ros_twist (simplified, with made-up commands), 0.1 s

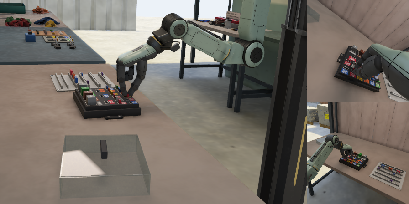R 521 210 918, 11 3 -99, 98 18 11, 0, tips 19 47 148, 22 65 150, 8 54 76, -14 51 68. Base. Camera 464 1461 1269, -2 -96 -29, -100 1 6

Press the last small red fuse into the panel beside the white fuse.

twist: {linear: {x: -0.001, y: 0.001, z: -0.009}, angular: {x: 0.08, y: 0.00, z: -0.09}}
gripper: {position: 0.000}
thumb: {thumb_x: 0.000, thumb_y: 0.000, thumb_z: 0.000}
index: {index_x: 0.000, index_y: 0.000, index_z: 0.000}
middle: {middle_x: 0.000, middle_y: 0.000, middle_z: 0.000}
ring: {ring_x: 0.000, ring_y: 0.000, ring_z: 0.000}
cmd_vel: {linear: {x: 0.000, y: 0.000}, angular: {z: 0.00}}
